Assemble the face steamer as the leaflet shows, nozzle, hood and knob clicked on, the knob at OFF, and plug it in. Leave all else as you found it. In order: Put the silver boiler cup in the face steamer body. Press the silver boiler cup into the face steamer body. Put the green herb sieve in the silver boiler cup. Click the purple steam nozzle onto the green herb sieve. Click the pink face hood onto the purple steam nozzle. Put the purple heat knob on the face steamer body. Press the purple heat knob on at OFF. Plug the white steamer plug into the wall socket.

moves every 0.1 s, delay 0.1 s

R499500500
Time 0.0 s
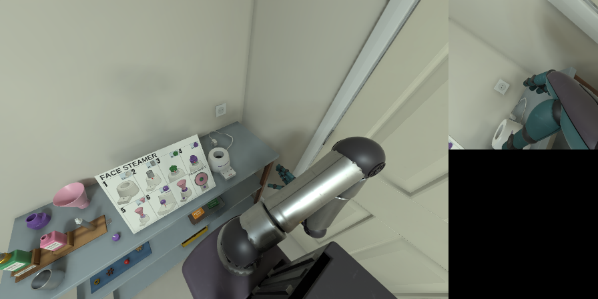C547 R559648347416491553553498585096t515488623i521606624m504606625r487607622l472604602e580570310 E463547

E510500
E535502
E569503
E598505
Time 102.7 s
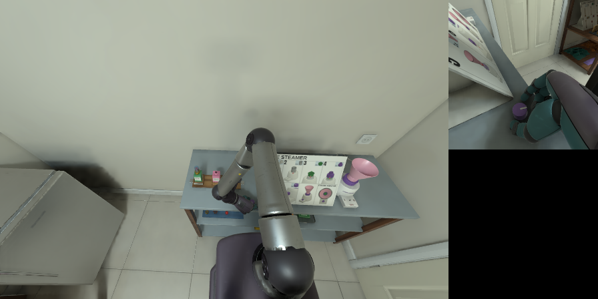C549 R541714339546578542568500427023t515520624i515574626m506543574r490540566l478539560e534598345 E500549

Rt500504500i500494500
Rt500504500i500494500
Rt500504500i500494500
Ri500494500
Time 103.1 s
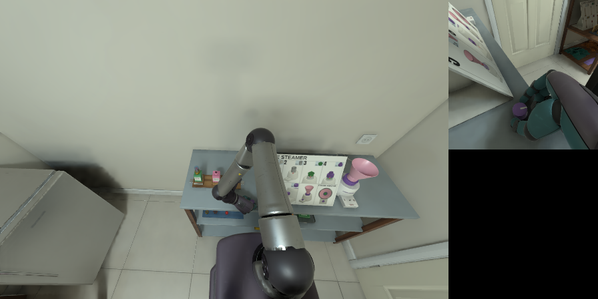C549 R541714339546578542568500427016t515525624i515567626m506543574r490540566l478539560e534598345 E500549

Rt499504500
Rt500504499i501494498r500500499l500500499
Rt501510497i502489496m500500497r500500497l501500497
Rt501514496i502485495
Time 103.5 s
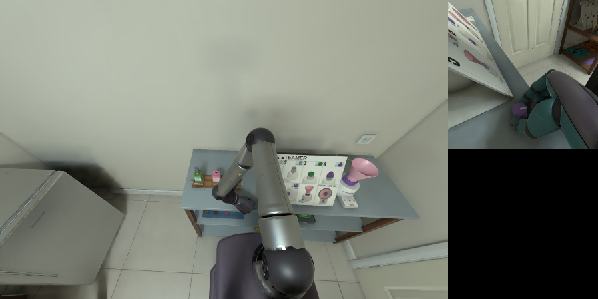C549 R541714339546578542568500427012t515526625i515564626m506543574r490540566l478539560e534598345 E500549

Rt501515496i502487496m500500497r500500497
Rm500500497r500500497l501500497
Rm500500497
Rm500500497r500500497
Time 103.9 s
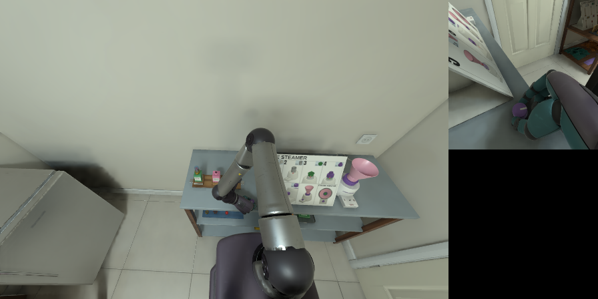C549 R541714339546578542568500427011t515527624i516562625m506544571r490540563l479539557e534598345 E500549

Rm500500497r500500497l500500498
hold
Rt502515496m500500497r500501497l500500498
R501499499
R502495496501497501500m500500497l500501498e503496499
R503489490502494502500
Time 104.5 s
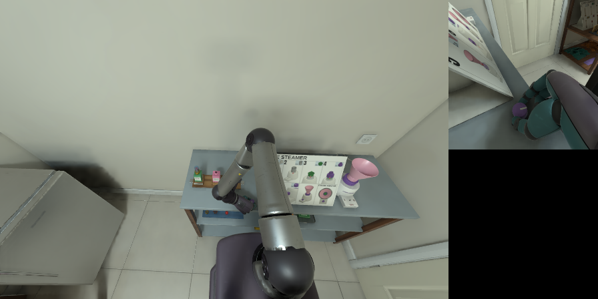C549 R541714339546578542568500427011t515527624i516562625m506544565r491541558l479539553e534598345 E500549

R505483477503489503500m500501498r499501499
R506479463503487503500
R508478455502485503500t502514496r499501499l500501500
R509479454502486503500
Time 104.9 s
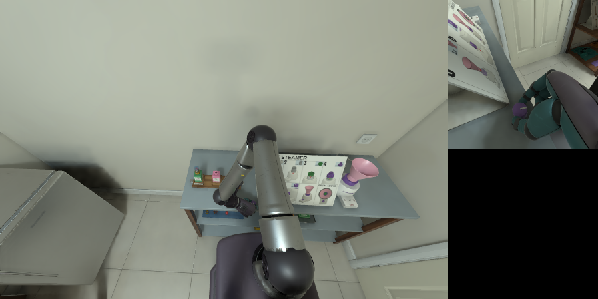C549 R542710334540578548574503433011t515527624i516562625m506545563r490541557l479540551e533593343 E500549

R508483461501489502500
R506487469501492502500r500501499l500501499
R504491481501495501500
hold
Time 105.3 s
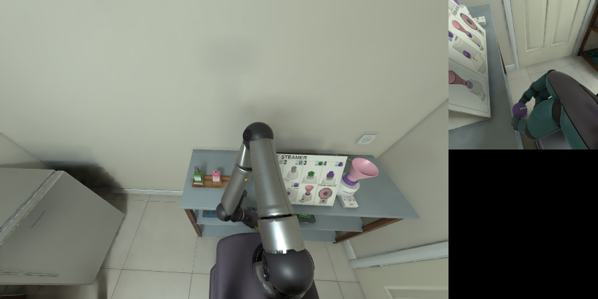C549 R544704322531578555583506444011t515527624i516562625m506545563r490542556l478541551e529589342 E500549

R502498496500499500500
hold
hold
hold
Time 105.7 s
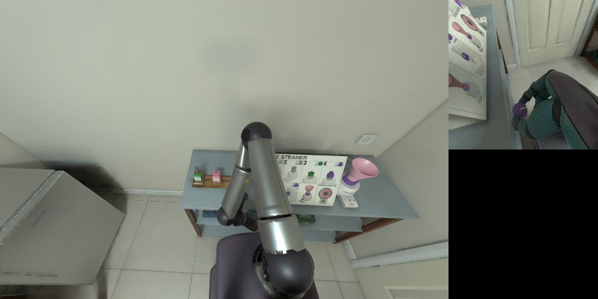C549 R544703319530578556584507446011t515527624i516562625m506545563r490543556l478542550e528589342 E500549

hold
B500496500
B500489500
B499480500
B499472500
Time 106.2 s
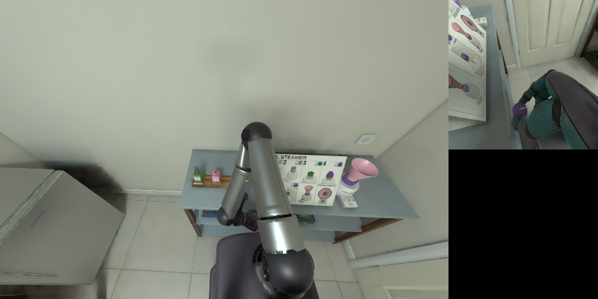C549 R545703319530578555584506446011t515527624i516562625m506545563r490543556l478542550e529589342 E500549

B498464500
B498457499
B498451499
Rt503514497 B498445499
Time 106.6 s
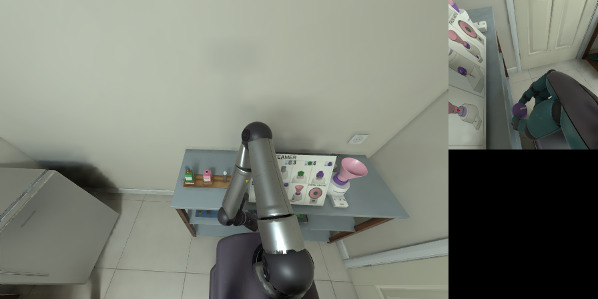C549 R545703319530578555584506446011t515527624i516562625m506545563r490543556l478542550e529589342 E500549

B498440500
B498435500
B497432499
B497430499
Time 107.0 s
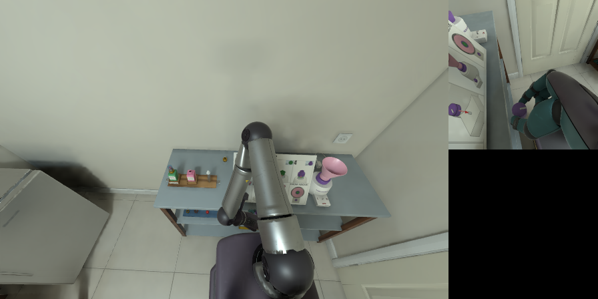C549 R545703319530578555584506446011t517527624i516562625m506545563r490543556l478542550e529589342 E500549

B497428499
B497427500
B497427499
B497429499
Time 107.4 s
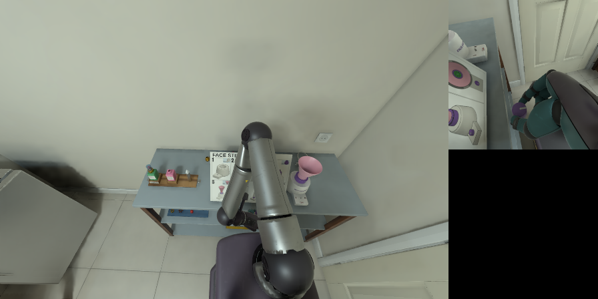C549 R544703319530578555584506446011t517527624i516562625m506545563r490543556l478542550e532589342 E500549

B497431499
Rt500514496 B498434500
B498437500
B498442499
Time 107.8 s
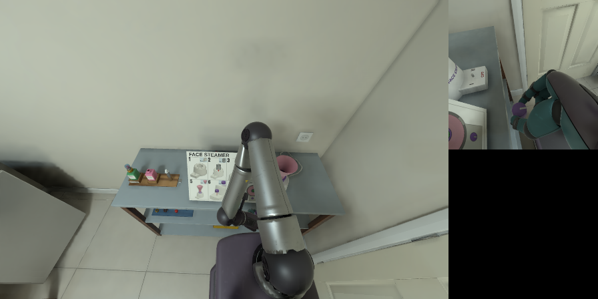C549 R544703319530578555584507446011t517527624i516562625m506545563r490543556l478542550e531589342 E500549

B498448499
B498455500
B498462500
B499469500
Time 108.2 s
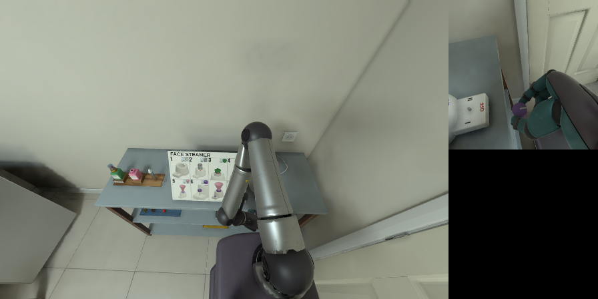C549 R544703319530578555584507446011t516527624i516562625m506545563r490543556l478542550e528589342 E500549

B499477500
B499485500
B500493499
hold
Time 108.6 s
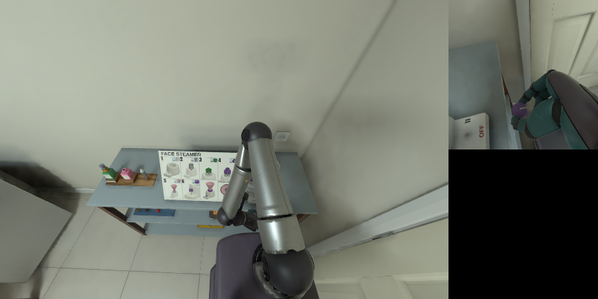C549 R544703319530578555584507446011t516527624i516562625m506545563r490543556l478542550e527589342 E500549

hold
hold
hold
hold
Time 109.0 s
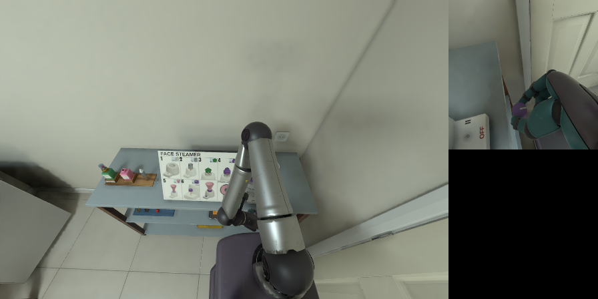C549 R544703319530578555584506446011t516527624i516562625m506545563r490543556l478542550e528589342 E500549

R501497508
R500494519
R499493535
R499494546501499500500
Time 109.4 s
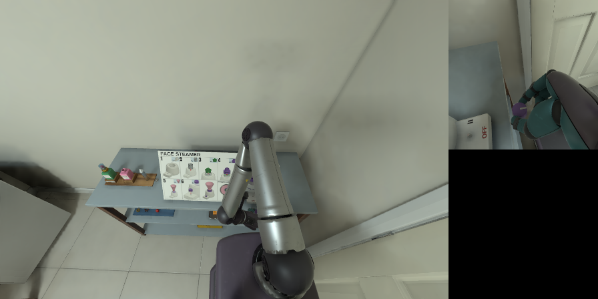C549 R544702321530578555584506446011t516527624i516562625m506545563r490543556l478542550e529587341 E500549

R499496552
R500499551
R500503542
R500506531
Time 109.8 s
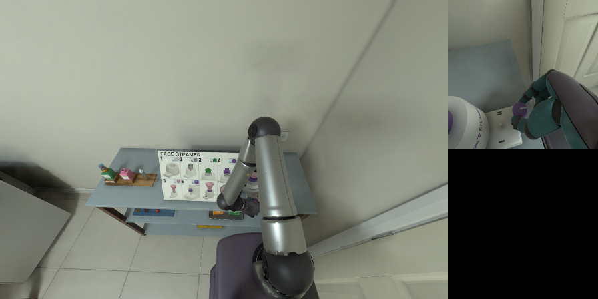C549 R543701336530577556584507446011t516527624i516562625m506545563r490543556l478542550e534582340 E500549

R500506518500499501500
hold
hold
R501500500500500500500
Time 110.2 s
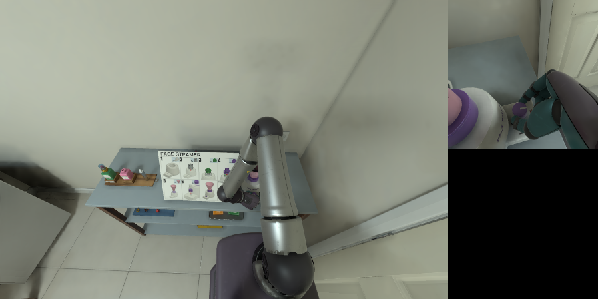C549 R543703344529578556584507447011t516527624i516562625m506545563r490543556l478542550e535583340 E500549

hold
hold
R500500499498497500500
R499501499497495500500
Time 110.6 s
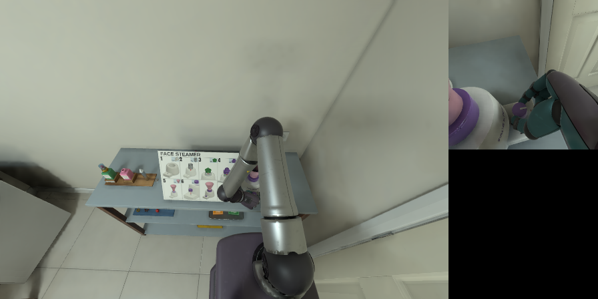C549 R543703345529578556585507447011t516527624i516562625m506545563r490543556l478542550e535583340 E500549

R499503499497495500500
R500505499
R500506499
R501507499
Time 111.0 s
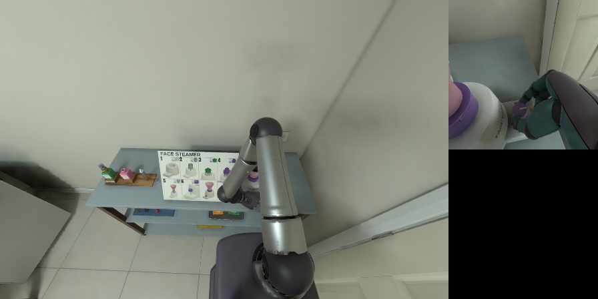C549 R543704345527579555587505451011t516527624i516562625m506545563r490543556l478542550e535583340 E500549

R501507499
R501508499
hold
hold
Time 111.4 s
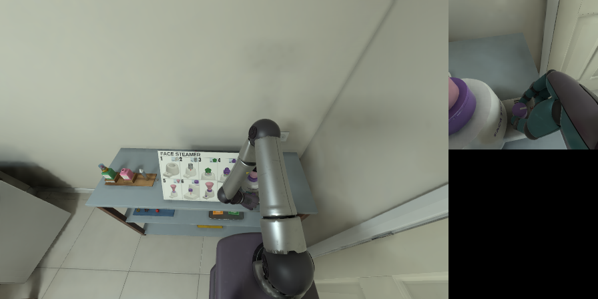C549 R543707345526579555587505451011t516527624i516562625m506545563r490543556l478542550e534585341 E500549

R501501499
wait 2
R501499499t500507498i500494498
Rt500501500i500499500
R501498499t500498500i500502500
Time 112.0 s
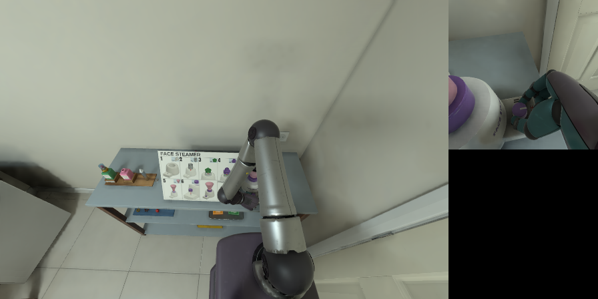C549 R543707345526579555587505451011t516527624i516562625m506545563r490543556l478542550e534586341 E500549

Rt500496500i500504500
R500498499t500494500i500508500m500500502r500499502l500499501
Rm500497504r500498506l501498505
Rt499499500m500498508r500499505l500499504
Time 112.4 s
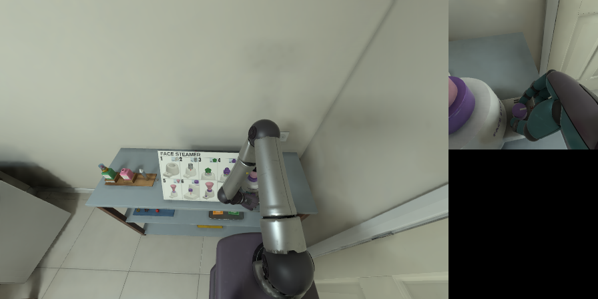C549 R543707345526579555587505451018t516523624i515567625m506545563r490542556l478542551e534586341 E500549

Rm500499507r500499503l501498506
Rm500501506r500499505
Rm500501504r500499505l501499504
R501498499
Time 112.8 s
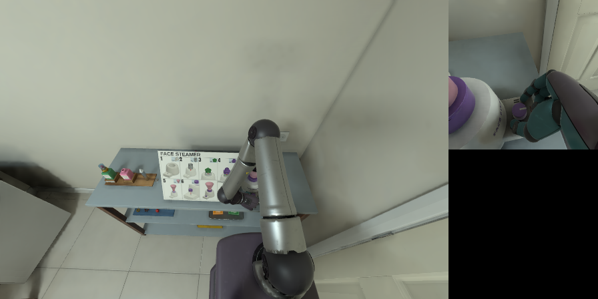C549 R543707345526579555587505451021t515522624i516571626m506543571r490540562l478539557e534586341 E500549

R501492499
R503487499l500500501
R509486495
R516490491
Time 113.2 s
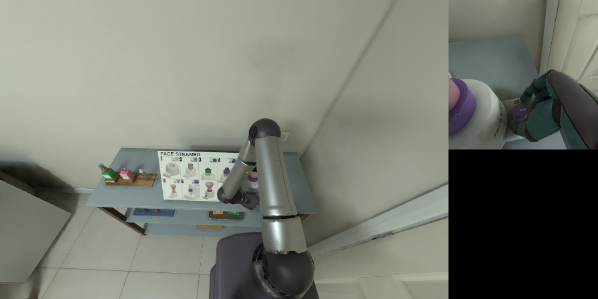C549 R543705344526579555587505451021t515522624i516572626m506543574r490540566l479539559e534584341 E500549

R517495491e511495498
R514499492e510499500
R508502496
R504504497
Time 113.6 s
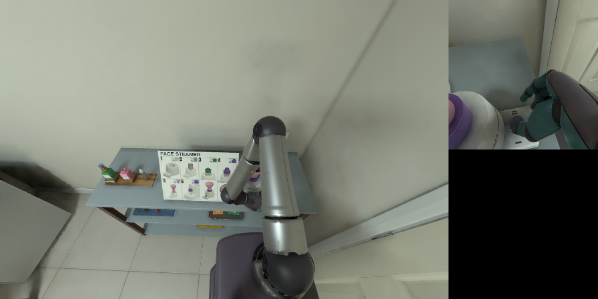C549 R547703342526579555587505451021t515522624i516572626m506543574r490540566l478539560e537581340 E500549

R502506498
R501508499
R501509499
R501511500t497501500
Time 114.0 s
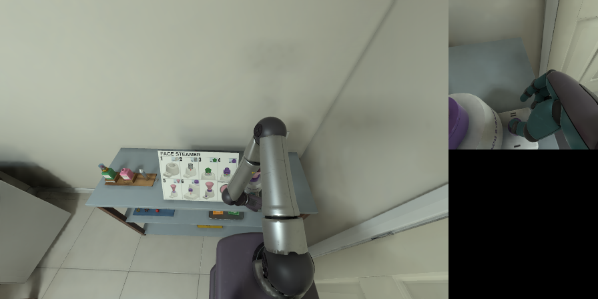C549 R548704342526579555587506451021t517521624i516572626m506543574r490540566l478539560e538583340 E500549

hold
R503508502t493502500
R503501502t491502500
R503494502t489502500
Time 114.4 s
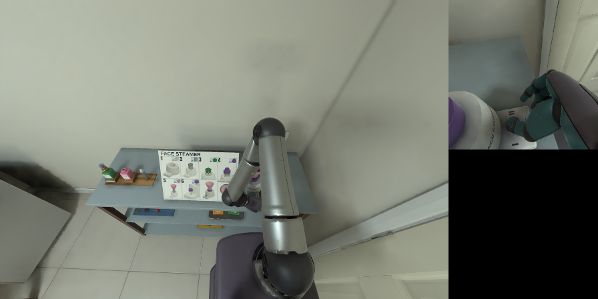C549 R548705342525579556587507451021t521522624i516572626m506543574r490540566l478539560e537584341 E500549

R503488502t488502500
R502486500t490502500
R501488499
Rt502500500
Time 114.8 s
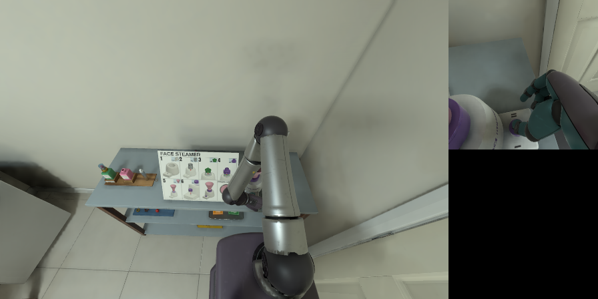C549 R548702342526579555587506451019t509523624i516572626m506543574r490540566l478539560e538580339 E500549

R501496499500500500500t505499500
Rt506499500
hold
hold
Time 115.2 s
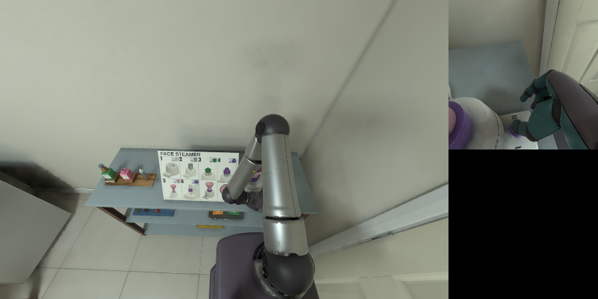C549 R548700342526579555587505451020t513523624i516572626m506543574r490540566l478539560e538579339 E500549

R501506499
R500512499
R500515499
R500514499
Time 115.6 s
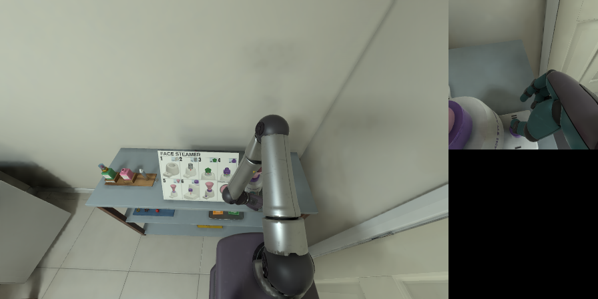C549 R548702342526579555587505451020t515523624i516572626m506543574r490540566l478539560e538580339 E500549

R501513499
R501515499
R502514501t495500500
R502510502t491500501
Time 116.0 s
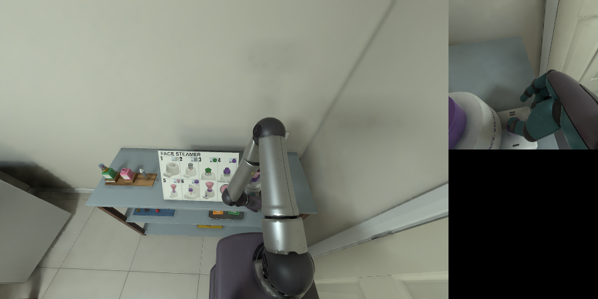C549 R548705342526579556587506451020t522523624i516572626m506543574r490540566l478539560e537584341 E500549

R503501503t488500501
R503492503t486499501
R503486503t485499500
R502484501t487499499
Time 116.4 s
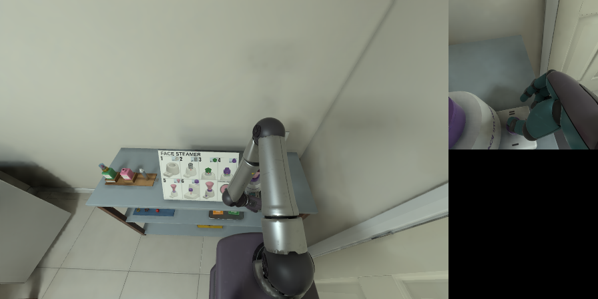C549 R548705342525579556587507451020t520523625i516572626m506543574r490540566l478539560e537583341 E500549

R501487499
Rt502500500
Rt507500501
hold
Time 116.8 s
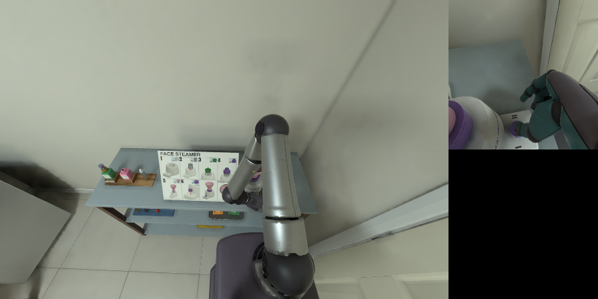C549 R548701342526579555587506451020t508522624i516572626m506543574r490540566l478539560e538579339 E500549

R501499499t504500500
hold
hold
hold
R502492499497495503500t501488500i500511500
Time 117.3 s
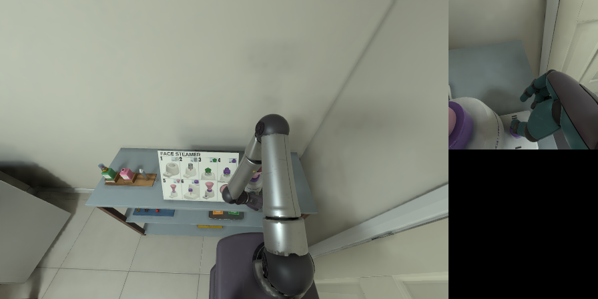C549 R548700342526579555587505451020t514522624i516572626m506543574r490540566l478539560e538579339 E500549

R505484499494490507500i500512500
R512474500490482511500
R519468502488476514500t500496500
R528467509489470516500
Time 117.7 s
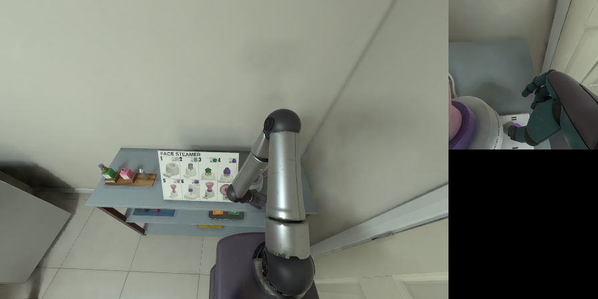C549 R549696342514585552592509461037t515511624i516583626m506544574r490540566l478539560e543572335 E500549

R535471517490467517500
R541478528493465517500
R544484538496464516500
R544491547499463516500
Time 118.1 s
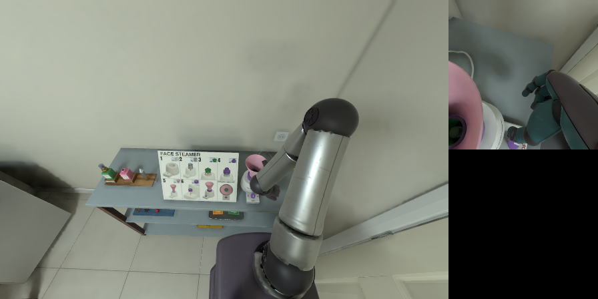C549 R558688349481589542597524492038t515510625i516583626m506544574r490540566l478539560e559553317 E500549

R541498554501463515500
R536504560504463515500
R529509564506464515500
R524513566509464515500
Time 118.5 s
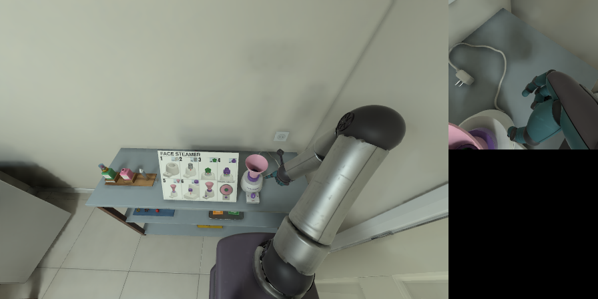C549 R570687368449582527584541535038t515510625i516583626m506544574r490540566l478539560e578554308 E500549

R518515566512465514500
R515517564516467513500
R512518561520469513500e571586493
R510519556523471514500
